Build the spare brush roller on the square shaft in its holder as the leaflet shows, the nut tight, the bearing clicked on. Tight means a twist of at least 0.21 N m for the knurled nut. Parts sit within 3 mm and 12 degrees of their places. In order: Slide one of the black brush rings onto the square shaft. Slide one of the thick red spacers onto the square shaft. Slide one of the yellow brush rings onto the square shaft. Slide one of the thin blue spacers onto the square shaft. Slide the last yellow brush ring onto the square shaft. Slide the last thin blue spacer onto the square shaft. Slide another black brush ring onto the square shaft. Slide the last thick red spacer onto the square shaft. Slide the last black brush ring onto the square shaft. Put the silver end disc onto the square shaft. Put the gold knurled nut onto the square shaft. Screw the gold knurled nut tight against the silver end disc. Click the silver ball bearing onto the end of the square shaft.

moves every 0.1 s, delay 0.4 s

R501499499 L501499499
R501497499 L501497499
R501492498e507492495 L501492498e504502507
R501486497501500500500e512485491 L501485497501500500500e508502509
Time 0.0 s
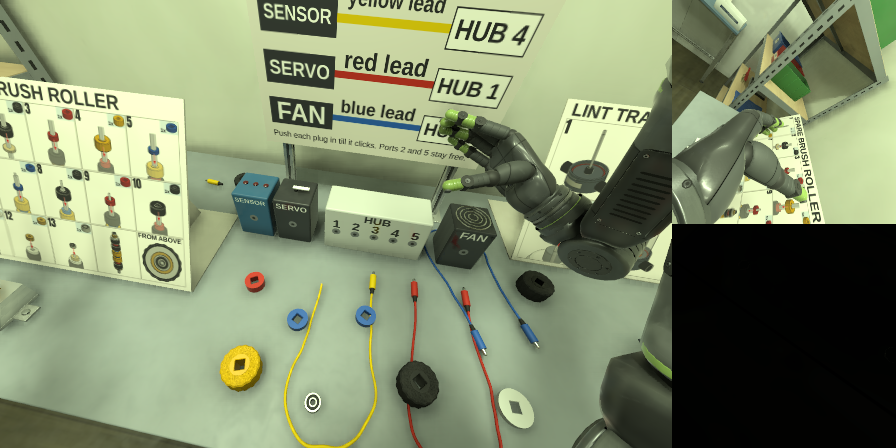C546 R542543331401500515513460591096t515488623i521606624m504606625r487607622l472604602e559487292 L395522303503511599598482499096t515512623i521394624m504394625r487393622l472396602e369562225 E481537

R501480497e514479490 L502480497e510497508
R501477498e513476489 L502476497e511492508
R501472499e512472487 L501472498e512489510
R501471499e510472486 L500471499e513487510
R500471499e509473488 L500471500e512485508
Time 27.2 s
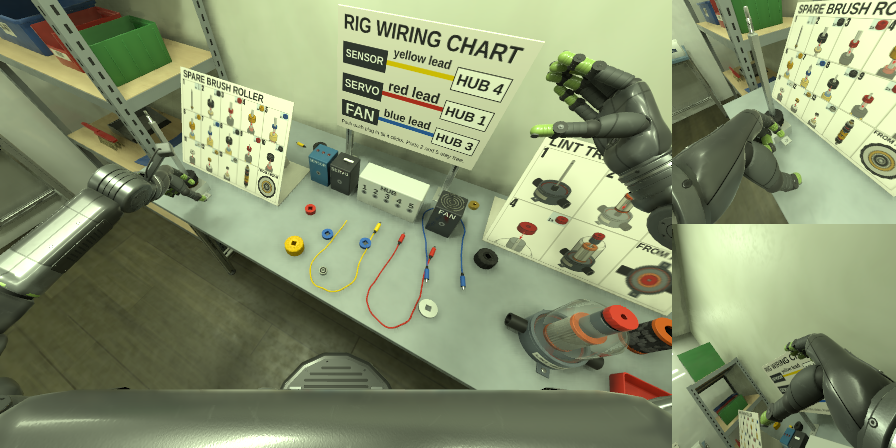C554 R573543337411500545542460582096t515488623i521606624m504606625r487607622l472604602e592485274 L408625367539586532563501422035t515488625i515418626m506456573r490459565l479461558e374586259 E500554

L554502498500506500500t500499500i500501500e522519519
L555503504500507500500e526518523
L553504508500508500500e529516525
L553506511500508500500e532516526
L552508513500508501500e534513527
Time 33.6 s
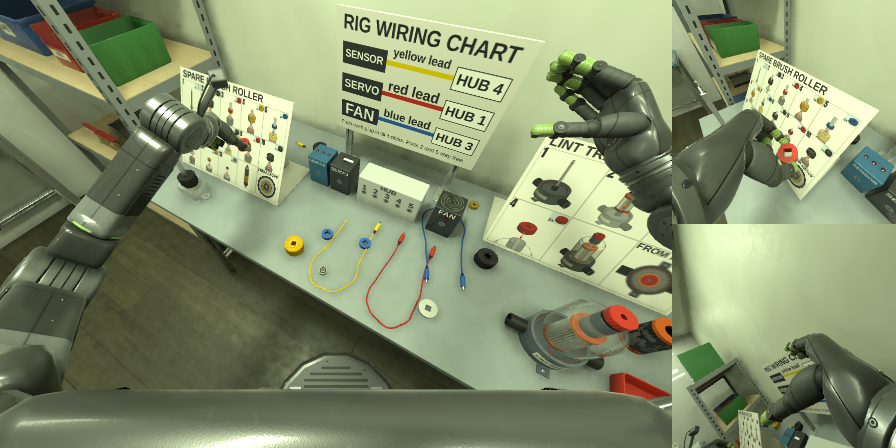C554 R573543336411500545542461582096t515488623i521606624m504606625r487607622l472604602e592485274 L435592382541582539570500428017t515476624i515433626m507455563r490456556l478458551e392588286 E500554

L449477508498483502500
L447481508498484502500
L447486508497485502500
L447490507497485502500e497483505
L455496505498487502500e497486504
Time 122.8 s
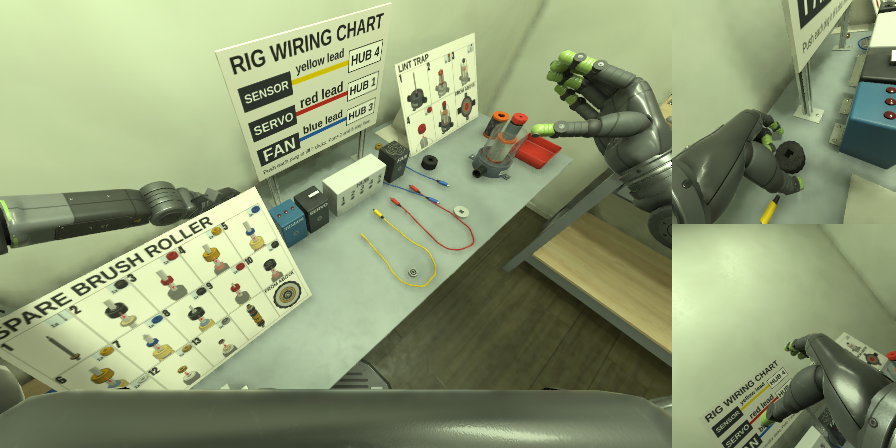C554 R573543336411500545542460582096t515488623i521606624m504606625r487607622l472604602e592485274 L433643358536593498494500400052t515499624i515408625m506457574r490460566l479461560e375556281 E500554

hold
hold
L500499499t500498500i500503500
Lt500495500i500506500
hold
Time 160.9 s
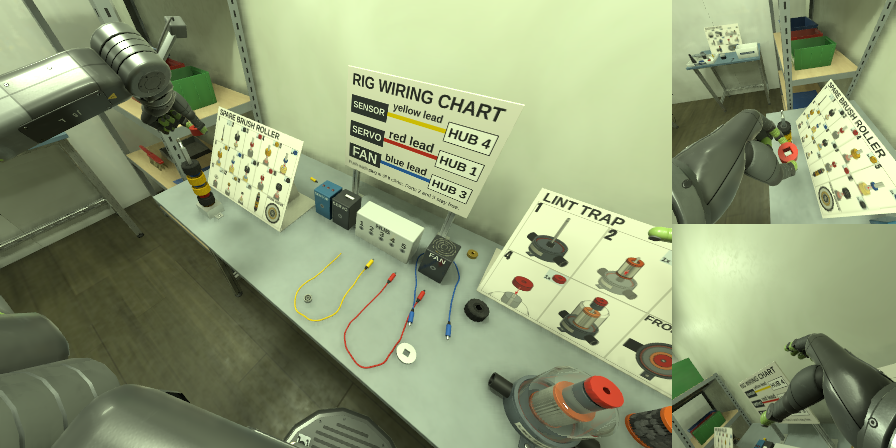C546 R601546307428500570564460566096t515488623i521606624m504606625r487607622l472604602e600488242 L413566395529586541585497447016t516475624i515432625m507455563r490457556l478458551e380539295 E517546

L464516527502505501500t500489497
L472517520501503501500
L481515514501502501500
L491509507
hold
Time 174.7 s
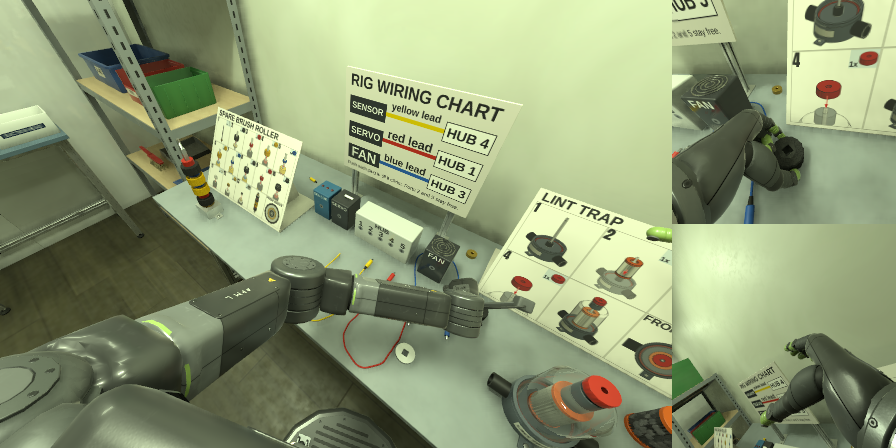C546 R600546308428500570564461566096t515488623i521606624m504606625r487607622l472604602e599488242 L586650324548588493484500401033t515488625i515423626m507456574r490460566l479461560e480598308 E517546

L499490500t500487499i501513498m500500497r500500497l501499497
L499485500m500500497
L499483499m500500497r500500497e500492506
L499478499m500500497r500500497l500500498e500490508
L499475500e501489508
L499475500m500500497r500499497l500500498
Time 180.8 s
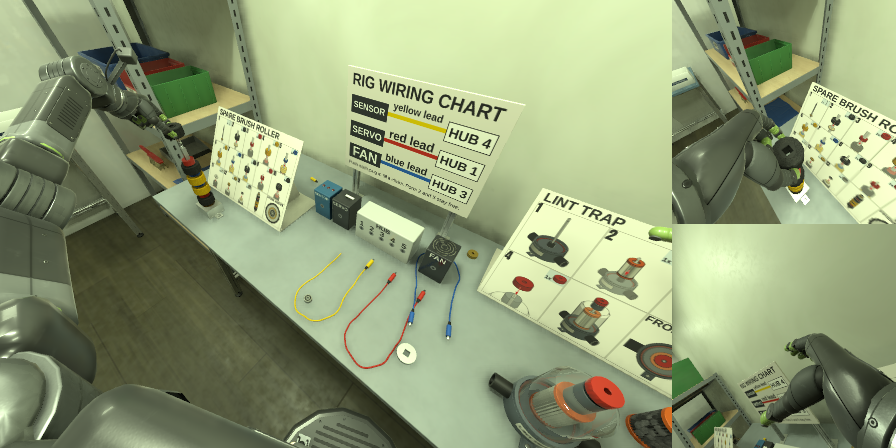C546 R601546307428500570564460566096t515488623i521606624m504606625r487607622l472604602e600488242 L384578419543587524550499414031t515486625i515424625m507455563r490458556l478458551e393554310 E517546

hold
L501499499
L502504499
L503510499e497503495
L503515499
L501516498
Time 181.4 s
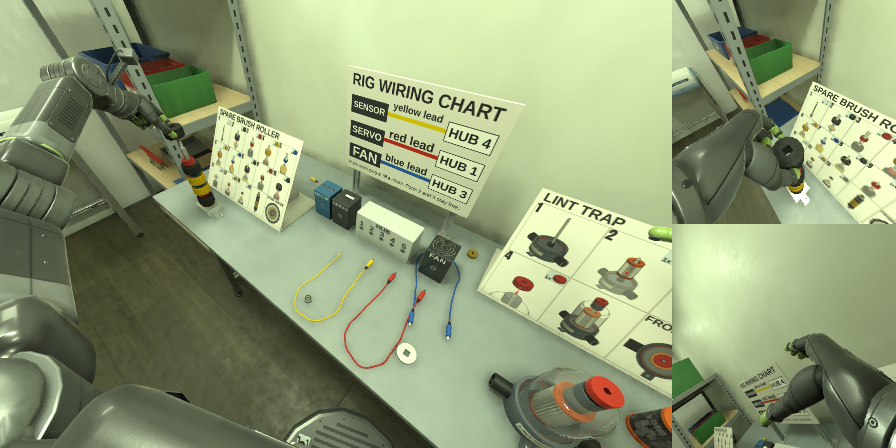C546 R601546307428500570564460566096t515488623i521606624m504606625r487607622l472604602e600488242 L384579419542588524550500414031t515486625i515424625m507455563r490458556l478458551e393554310 E517546

L501515498
L501512498
L501511499
L501512499
L501515499
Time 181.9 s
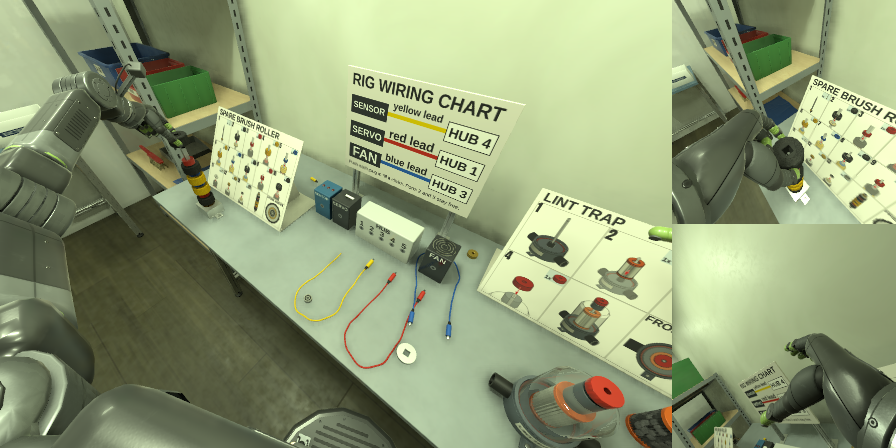C546 R601546307428500570564460566096t515488623i521606624m504606625r487607622l472604602e600488242 L385586419542588524550500414031t515486625i515424625m507455563r490458556l478458551e391556309 E517546

L501516499
L501514498
L501509499
hold
L501500499
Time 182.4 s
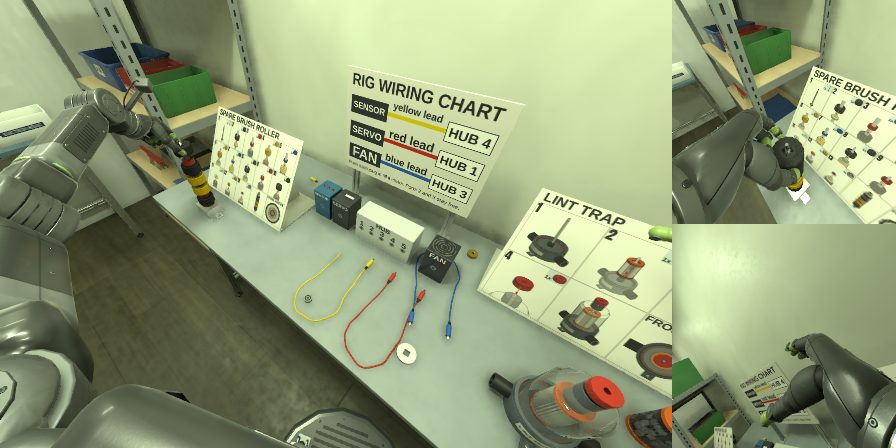C546 R601546307428500570564460566096t515488623i521606624m504606625r487607622l472604602e600488242 L385594419542588524550500414031t515486625i515425625m507455563r490458556l478458551e391559309 E517546

hold
hold
L500500498t500491499i501509499
L499500498t500497500i500503500
Lt500501500i500499500
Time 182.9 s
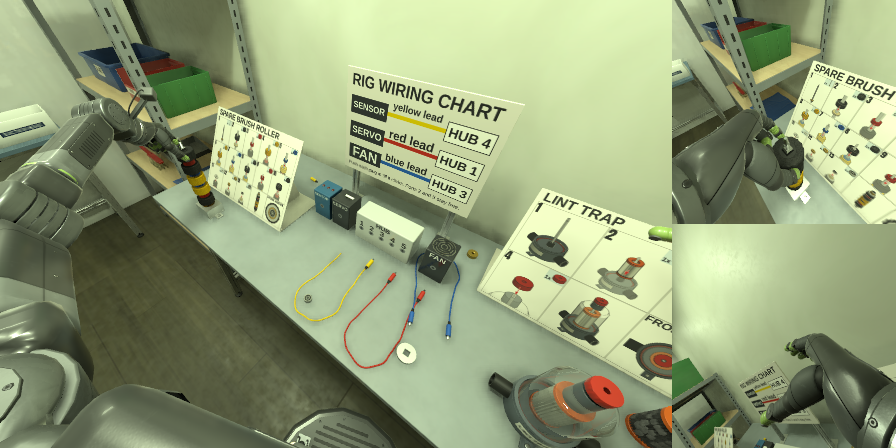C546 R601546307428500570564460566096t515488623i521606624m504606625r487607622l472604602e600488242 L385597419542587524550500414031t515486625i515425625m507455563r490458556l478458551e391561309 E517546

L498499498t500501500i500499500
L492497494t500502500i500498500
L485493490t500502500i500498500
L480489487t500505500i500493500m500500502r500501502l500501501
L479485485t500510500i500488500m500501506r500503503
L479483486t500510500i500487500r500502506l501502505
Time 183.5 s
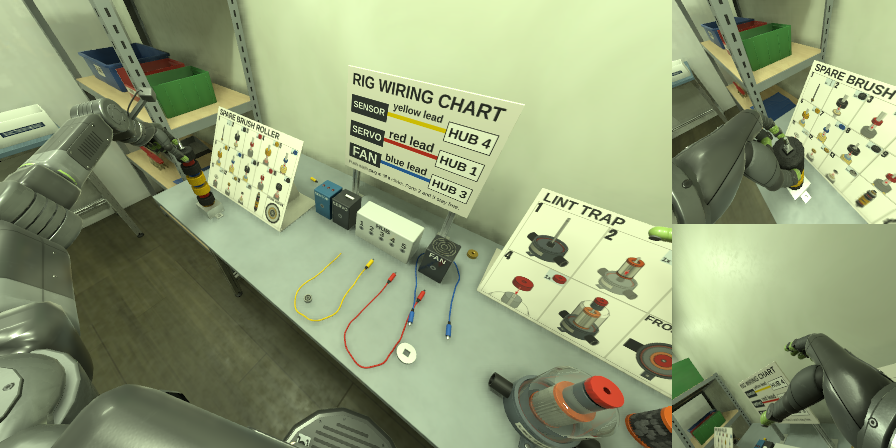C546 R601546307428500570564460566096t515488623i521606624m504606625r487607622l472604602e600488242 L384597418542588524550500414034t515488625i515423625m507455563r490458556l478458551e390561308 E517546

L483483488t500506500m500500506l500501503
L490489493m500500506l501501506
Lr500500502
Lr500500502l501501504
Lr500500502l500500502
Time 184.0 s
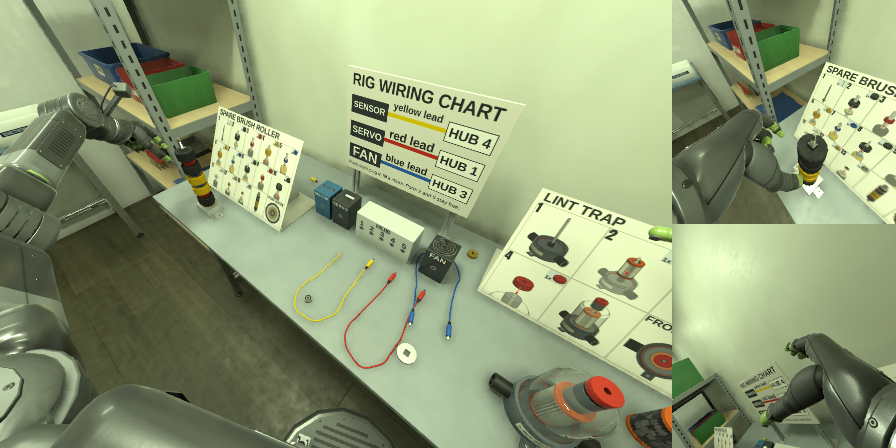C546 R601546307428500570564460566096t515488623i521606624m504606625r487607622l472604602e601488242 L374591412542588524550500414050t515498625i515410626m507456568r490460560l478460554e386558304 E517546

Lr500500502
Lr500500502l500500501
L502498498
L503498498
hold
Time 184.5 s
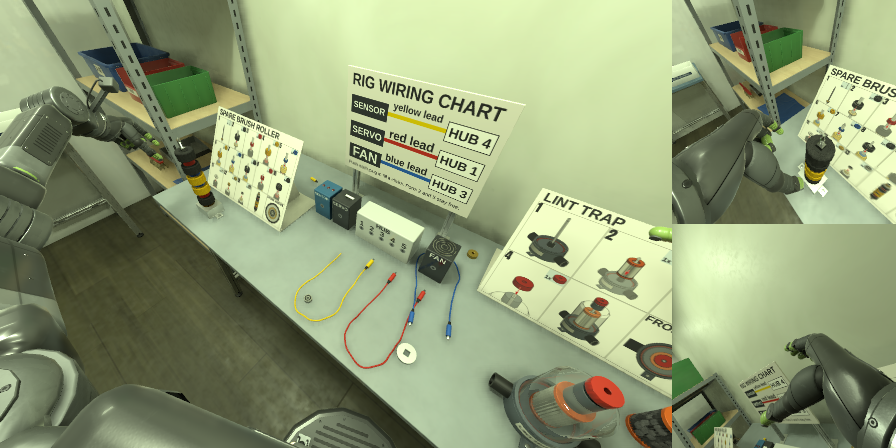C546 R601546307428500570564460566096t515488623i521606624m504606625r487607622l472604602e601488242 L372590411542588524550500414052t515499625i515408625m507456574r490460565l479461559e386558304 E517546

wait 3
Lt500503500i500496500
Lt500508499i501491499
Lt500512499i501489499
Lt500511498i500491498
Li500495499
hold
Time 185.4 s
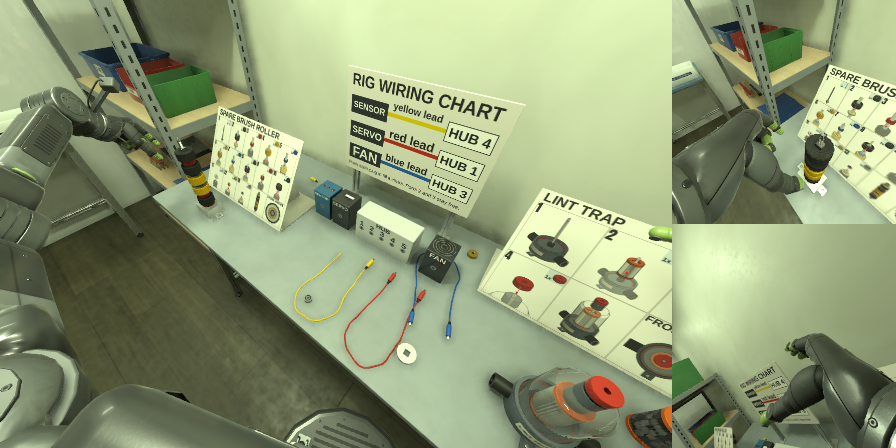C546 R601546307428500570564460566096t515488623i521606624m504606625r487607622l472604602e601488242 L372590411542588524550500414055t515500625i515405625m507456574r490460566l479461560e386558303 E517546

hold
hold
L512497491496502501500t500493502i500505502
L524496483492504502500t500490502i500507502
L535496475488506503500t500490501i500511501
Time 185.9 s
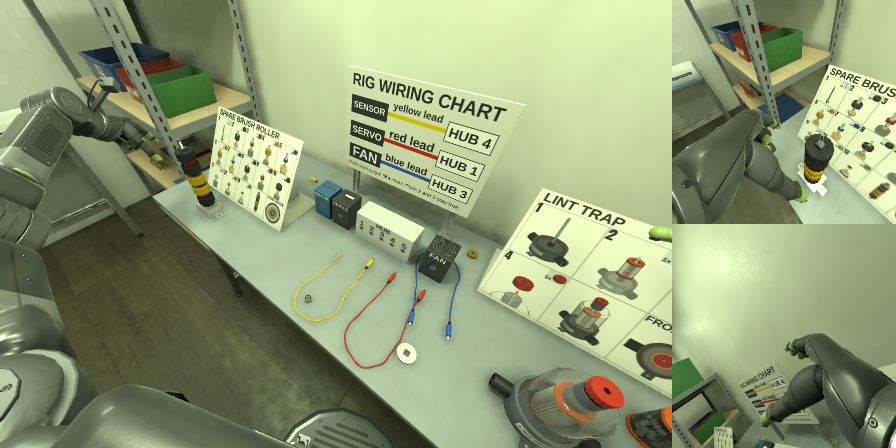C546 R601546307428500570564460566096t515488623i521606624m504606625r487607622l472604602e601488242 L372589411542588524550500414072t515512623i515394624m507456574r490460566l479461560e386558303 E517546

L541497471486508503500t500492500e492493491
L545499469485509503500t500497500i500504500e494493492
L547501469486510503500t500495500i500505499
L547503470487511502500t500495497i500506497
L548504470488511502500t500494495i500507494
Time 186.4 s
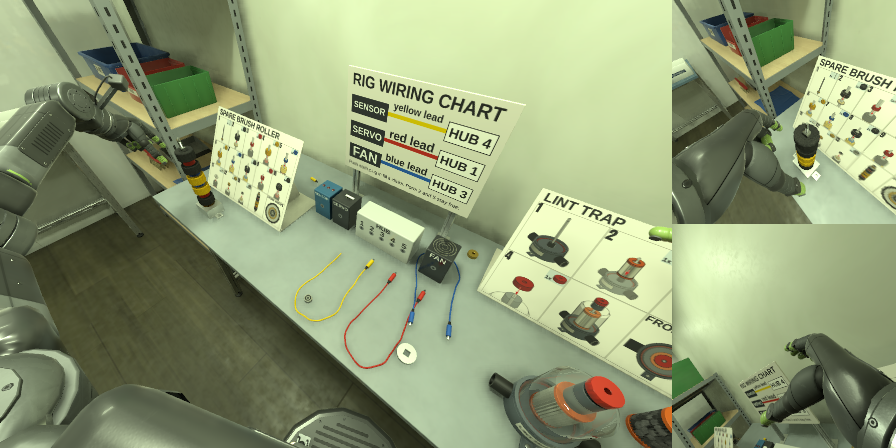C546 R601546307428500570564460566096t515488623i521606624m504606625r487607622l472604602e601488242 L383589404540591511545491411057t515502625i515404626m507456574r490460566l479461560e382556299 E517546

L549506470489511501500t500495493i500505492
L548508471491511501500t500496494i500504493
L549510471493512501500t500495491i500504492
L548512472495512501500t500494498i500504500
L548514472496513500500t500486497i501512498m500500498r500499498l500500498
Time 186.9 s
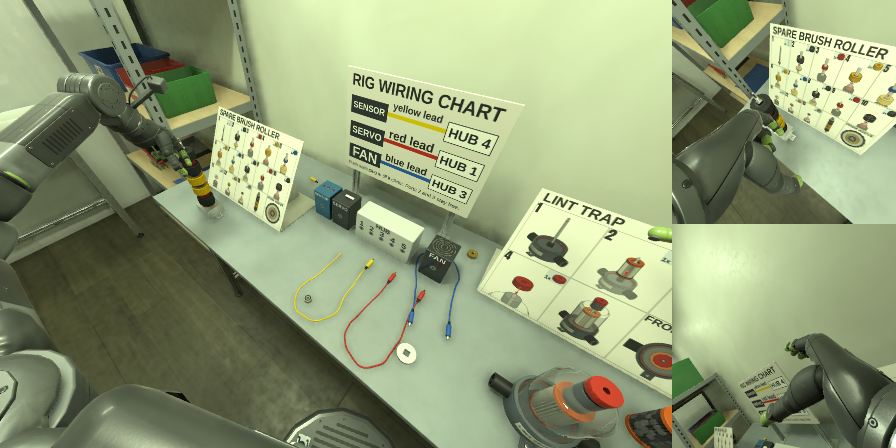C546 R601546307428500570564460566096t515488623i521606624m504606625r487607622l472604602e601488242 L406591388535592484530472409044t515494621i515414621m507456574r490460566l479461560e381556297 E517546

L548515472497513500500t500498499i500502499m500500501r500500501l500500499
L548516472498513499500t500492497i501508496m500500499r500500499l500500498e503502504
L548517472498513499500t501489497i501510496m500500497r500500497l501500497
L546516473499512499500t500505498i499495499m500500501r500500501l500500501
L546518473500513499500i499491500
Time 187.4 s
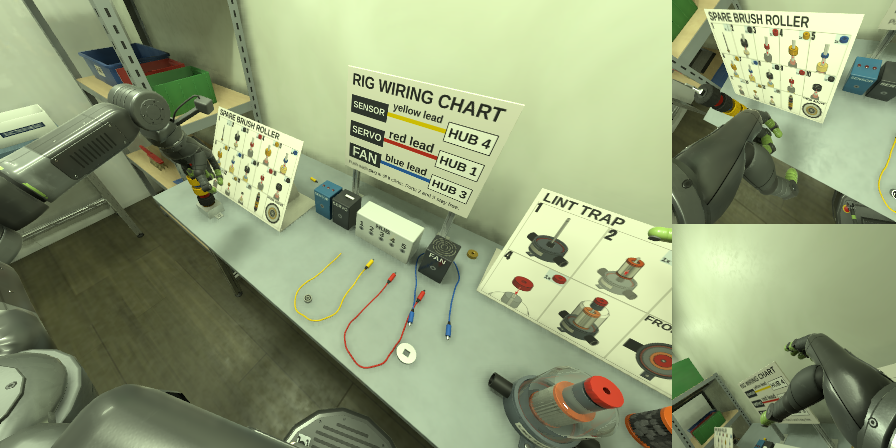C546 R601546307428500570564460566096t515488623i521606624m504606625r487607622l472604602e600488242 L429598373528590468512464408027t515483614i516424615m507456573r490460565l479461559e381558297 E517546

L546518472501513498500r500500502l500500502
L545518471502512497500r500500501l500500501
L545518470503512496500
L543518469503511495500
L542516468504510493500
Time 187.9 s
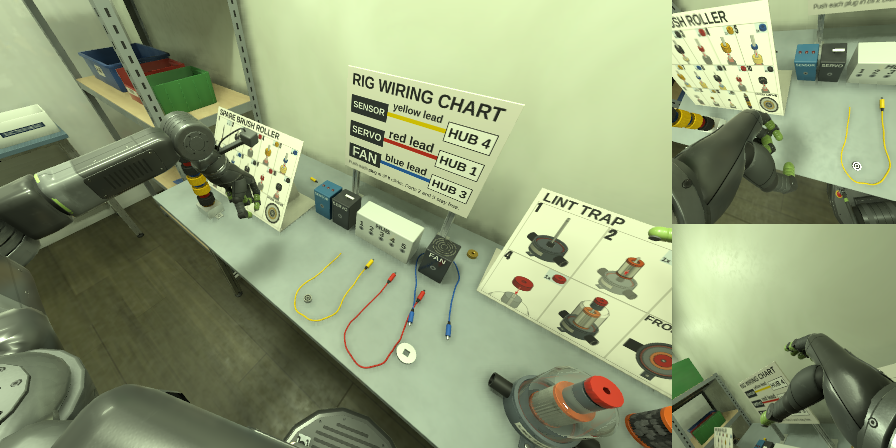C546 R601546307428500570564460566096t515488623i521606624m504606625r487607622l472604602e600488242 L453607359521590461490462408031t515485611i515421612m507457574r490460566l478461559e384561301 E517546

L542516467504509492500e506510504
L542516466504508492500
L541517466505507492500
L541517467505507492500
L542518467504507493500
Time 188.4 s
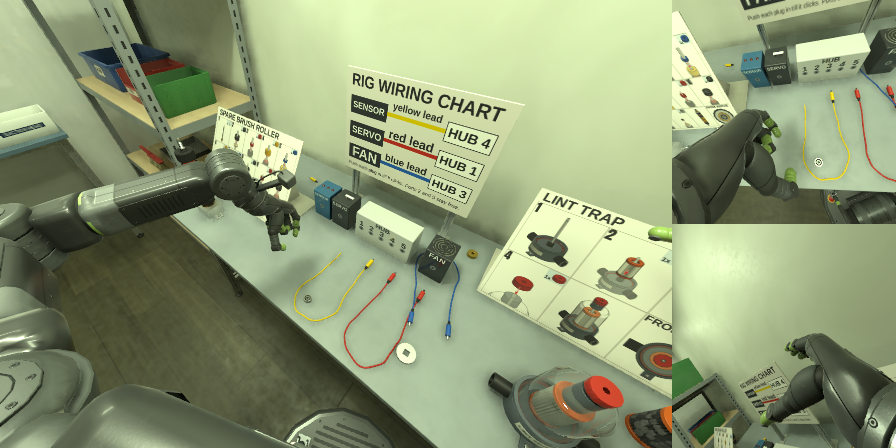C546 R601546307428500570564460566096t515488623i521606624m504606625r487607622l472604602e600488242 L475616344521590462469469410035t515487611i515419612m507456575r490460566l478461560e387567304 E517546

L543518468504507493500
L543519468504506494500
L542519469504506494500
L542519469503506494500e531530506
L541521470503506495500
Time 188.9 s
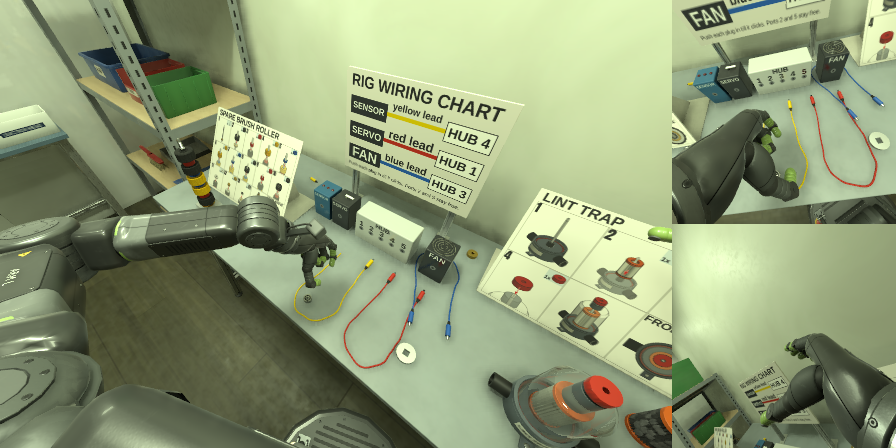C546 R601546307428500570564460566096t515488623i521606624m504606625r487607622l472604602e600488242 L497625327528590466454481413035t515487611i515419612m507456575r490460566l478461560e396578308 E517546

L541521470504506495500
L541523470504506495500
L540524471503506496500
L535525475503505496500e532526492
L530525479503504497500
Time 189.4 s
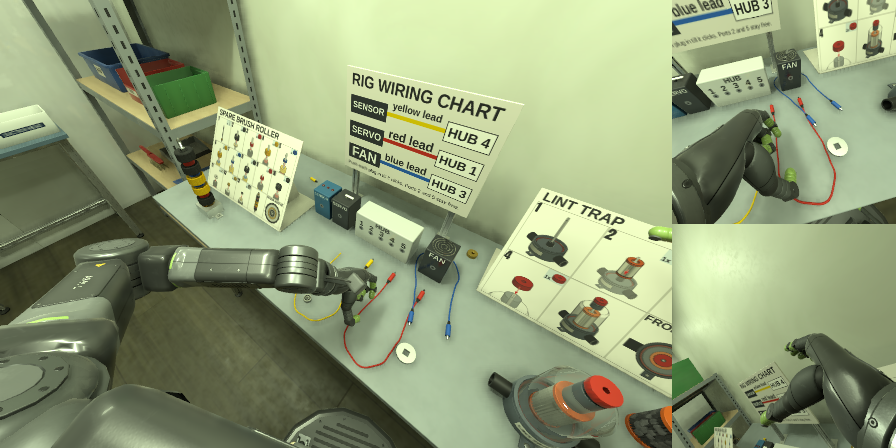C546 R601546307428500570564461566096t515488623i521606624m504606625r487607622l472604602e600488242 L519636312533589468443491418035t515487611i515419612m507456575r490460566l478461560e412594310 E517546

L520522486502503498500
L511518491
L503511496
L500504498500500499500
hold
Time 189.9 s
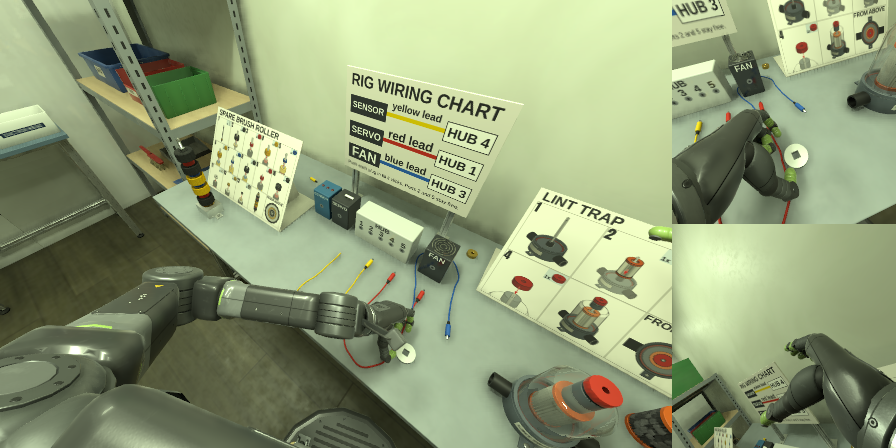C546 R601546307428500570564461566096t515488623i521606624m504606625r487607622l472604602e600488242 L538648299535589469436499424035t515487611i515419612m507456575r490460566l478461560e426607306 E517546

hold
hold
hold
L498499501
L498500502
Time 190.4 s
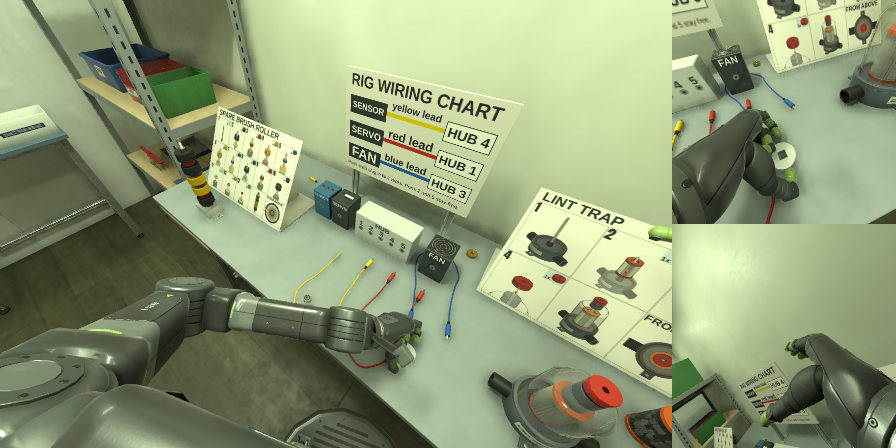C546 R601546307428500570564461566096t515488623i521606624m504606625r487607622l472604602e600488242 L540652298536588469435500424035t515487611i515419612m507456575r490460566l478461560e427609304 E517546

hold
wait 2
L498503499
L498506499
L498508499
L499506499
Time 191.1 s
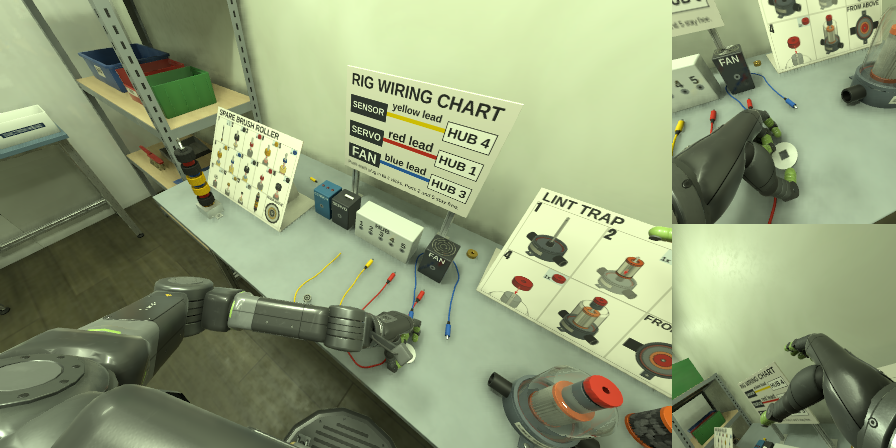C546 R601546307428500570564461566096t515488623i521606624m504606625r487607622l472604602e600488242 L539653298536588469435500424035t515487611i515419612m507456575r490460566l478461560e427609304 E517546

L499504500
hold
Lt499500500
Lt500494496i500505496
Lt501489496i501511496
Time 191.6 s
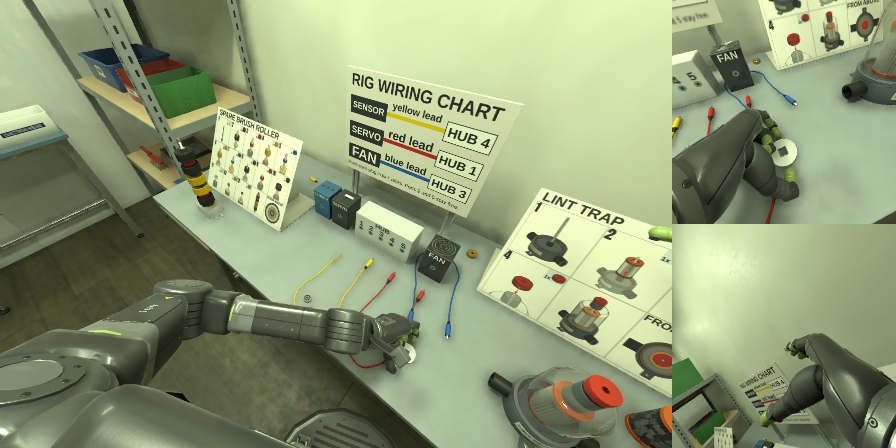C546 R601546307428500570564460566096t515488623i521606624m504606625r487607622l472604602e600488242 L539655298536588469435500424035t516487610i516419611m507456575r490460566l478461560e427610304 E517546

Lt501489497i501511497
Lt501489499i501510499
Lt499499499i500501499m500500499r500500499
Lt500497498i501504498m500500497r500500498l501500498
L499500499t500495498i501506497r500500497
L499497499m500500497r500500497l501499497
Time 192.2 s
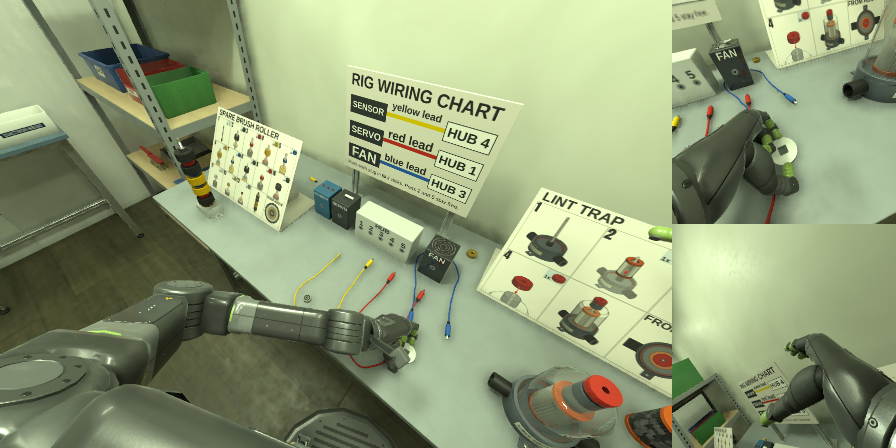C546 R601546307428500570564461566096t515488623i521606624m504606625r487607622l472604602e600488242 L539656298536588469435500424024t517480607i516426608m507456575r490460566l478461560e427610303 E517546

L499492500t500494499i501507498m500500497r500500497
L499488501m500500497r500500497l501500497
L499484500m500500497r500500497l500500498
L499480499
L499476500t500496499i500504499m500500497r500500497l500500498e502491509
L500475500t500498500i500503500m500500497r500499498l500499498e502490510
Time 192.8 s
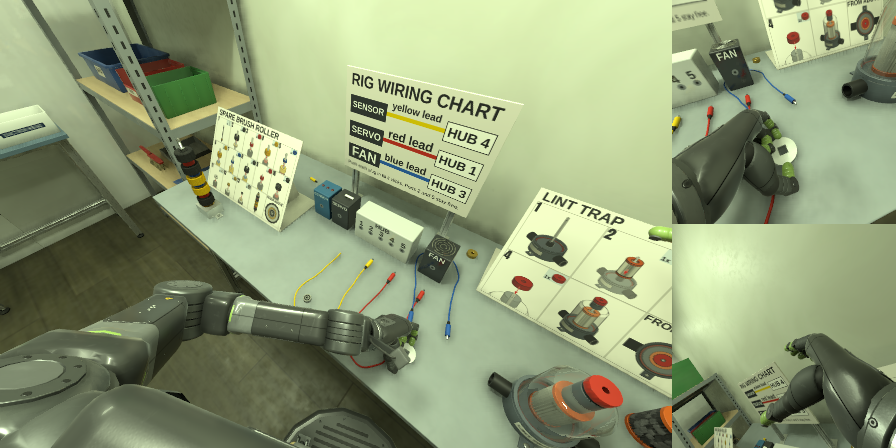C546 R601546307428500570564461566096t515488623i521606624m504606625r487607622l472604602e600488242 L539654298536588469435500424024t516480606i516426607m507456570r490460562l479460556e426609304 E517546

L500477500m500499498e502491509
L499484500t500498499r499498500
L499492500m500500501l500500501
hold
hold
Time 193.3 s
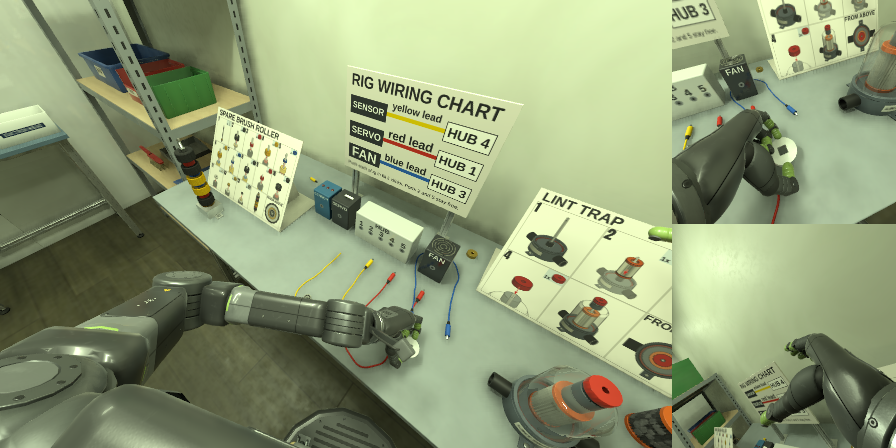C546 R601546307428500570564461566096t515488623i521606624m504606625r487607622l472604602e600488242 L539644298536588470435500424025t516481607i516426608m507456566r491460558l479460553e427606308 E517546

hold
L491492507500498500500
L482485516501495500500
L472480526501491500500
L466480532500489500500
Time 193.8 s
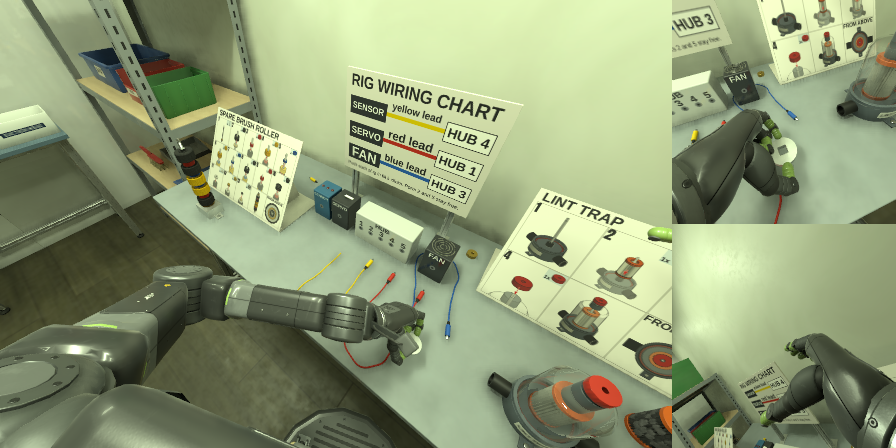C546 R601546307428500570564461566096t515488623i521606624m504606625r487607622l472604602e600488242 L539641298536588469435500424025t516481606i516426608m507456566r490458559l478459554e427605308 E517546

L462480536500488500500e464477501
L461482536500489500500
L461482536500488500500
L461482537500488500500
L462483536500488500500
